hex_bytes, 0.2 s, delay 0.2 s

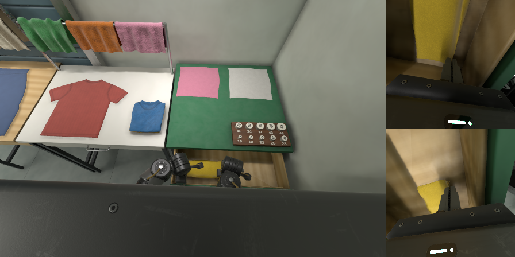R 154 853 176, 0 100 0, -5 0 -100, 2. L -51 852 187, 0 100 0, -5 0 -100, 2. Base. Camera 1563, 0 88 48, 100 0 0

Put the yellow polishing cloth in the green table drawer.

8008008008008008009DB8008008008008008009E5800800800
